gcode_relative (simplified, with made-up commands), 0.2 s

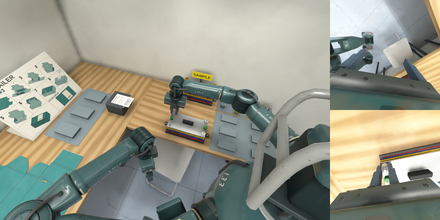R 574 -27 929, -1 0 -100, -65 -76 0, 18. L 320 221 998, 0 0 -100, 100 -10 0, 110. Base. Camera 67 263 1654, 58 -26 -77, -39 -92 2

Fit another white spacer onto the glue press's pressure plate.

T1 G91 G1 X0.1 Y0.2 Z-1.1 A0.0 B0.0 C0.0 S12.7
